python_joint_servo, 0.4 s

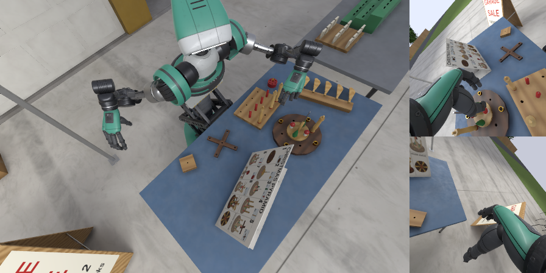R joints -52 30 130 137 -87 110 -155, 111 -508 1075, 0 0 -100, 67 -74 0, 96, tips 15 -12 123, 21 106 124, 4 106 125, -13 107 122, -28 104 102. L joints 69 37 -27 107 88 -101 -23, 482 126 1010, 1 0 -100, -21 98 0, 36, tips 15 -21 124, 24 -72 125, 7 -72 126, -10 -40 66, -21 -39 59. Torso joints 180. Base. Camera 686 -471 1744, -41 24 -88, 70 70 -13
right.servo_j([-0.911, 0.525, 2.272, 2.386, -1.510, 1.919, -2.712])
right.gripper.move(0.096)
right.move_thumb(0.015, -0.012, 0.123)
right.move_index(0.021, 0.106, 0.124)
right.move_middle(0.004, 0.106, 0.125)
right.move_ring(-0.013, 0.107, 0.122)
right.move_little(-0.028, 0.104, 0.102)
left.servo_j([1.208, 0.649, -0.471, 1.859, 1.541, -1.757, -0.396])
left.gripper.move(0.036)
left.move_thumb(0.015, -0.021, 0.124)
left.move_index(0.024, -0.072, 0.125)
left.move_middle(0.007, -0.072, 0.126)
left.move_ring(-0.010, -0.040, 0.066)
left.move_little(-0.021, -0.039, 0.059)
torso.move(0.180)
base.move(0.000, 0.000, 0.000)

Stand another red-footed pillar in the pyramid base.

right.servo_j([-0.911, 0.526, 2.273, 2.387, -1.509, 1.919, -2.711])
left.servo_j([1.063, 0.645, -0.502, 2.092, 1.548, -1.701, -0.326])
left.move_middle(0.007, -0.072, 0.125)
